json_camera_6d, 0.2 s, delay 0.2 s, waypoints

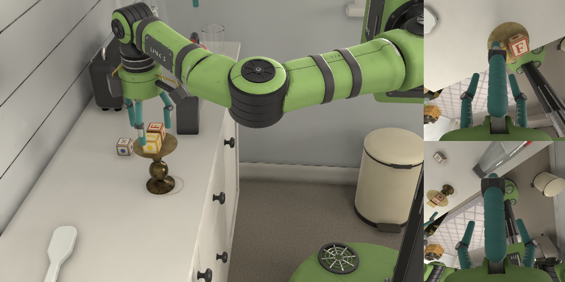R -29 -346 1173, 5 81 58, 14 -58 80, 102. L -132 -25 1000, 3 81 58, 14 -58 80, 72. Camera 738, -5 -81 -58
{"right": {"position": [-0.029, -0.346, 1.173], "rotation": [-0.989, -0.043, 0.138, 0.137, -0.579, 0.803], "gripper": 0.102}, "left": {"position": [-0.132, -0.025, 1.000], "rotation": [-0.990, -0.053, 0.132, 0.138, -0.580, 0.803], "gripper": 0.072}}

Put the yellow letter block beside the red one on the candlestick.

{"right": {"position": [-0.029, -0.347, 1.173], "rotation": [-0.990, -0.043, 0.138, 0.137, -0.579, 0.803], "gripper": 0.102}, "left": {"position": [-0.080, -0.078, 0.951], "rotation": [-0.990, -0.043, 0.137, 0.136, -0.580, 0.804], "gripper": 0.102}}
